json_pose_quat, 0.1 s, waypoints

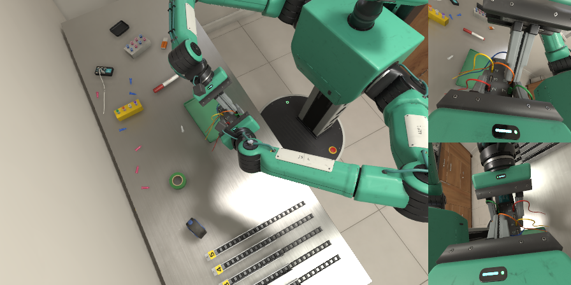R 530 -24 255, -27 67 -69, 90 -8 -43, 2. L 531 -29 216, -29 -84 -46, -90 7 43, 50. Base. Camera 782 293 988, -18 -33 -93, -82 57 -4
{"right": {"position": [0.530, -0.024, 0.255], "rotation": [0.378, -0.726, -0.565, -0.106], "gripper": 0.002}, "left": {"position": [0.531, -0.029, 0.216], "rotation": [0.483, 0.654, -0.551, 0.186], "gripper": 0.050}, "base": [0.000, 0.000, 0.000]}

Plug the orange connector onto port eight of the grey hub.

{"right": {"position": [0.533, -0.024, 0.259], "rotation": [0.379, -0.725, -0.566, -0.103], "gripper": 0.000}, "left": {"position": [0.533, -0.028, 0.219], "rotation": [0.484, 0.655, -0.549, 0.187], "gripper": 0.040}}
